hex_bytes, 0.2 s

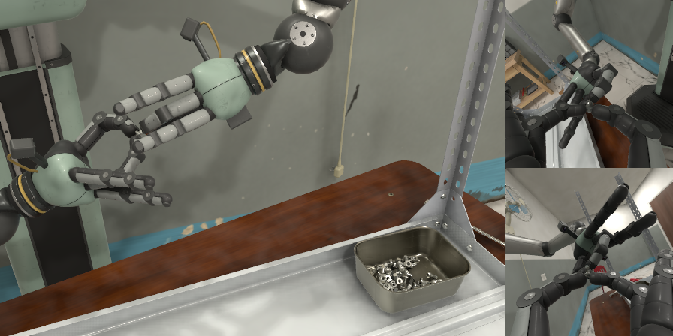R -148 328 591, 88 -43 22, 38 32 -87, 3, tips 0 -12 129, 23 96 135, 0 8 130, -23 96 135. L -141 323 592, -88 42 -21, 2 47 88, 6, tips 0 13 129, 23 -102 129, 0 -11 131, -23 -98 133. Camera 1313, 0 54 84, 100 0 0

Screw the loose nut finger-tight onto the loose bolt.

800800800800800800FFF800800800800800800800800800800800800800800800800800800F598008258018008008008007EE7F5800800800
